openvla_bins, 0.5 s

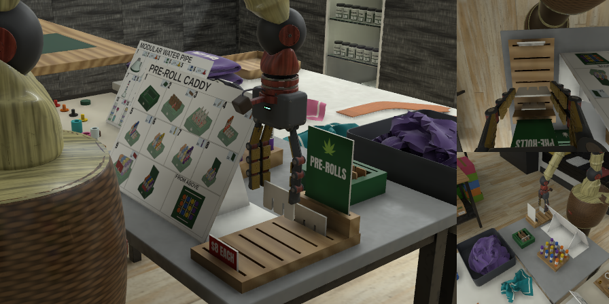R 87 61 1177, 0 94 34, -61 -27 74, 80. Base. Camera 598, 0 -94 -35

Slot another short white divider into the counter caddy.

129 109 122 129 120 125 137 128 128 128
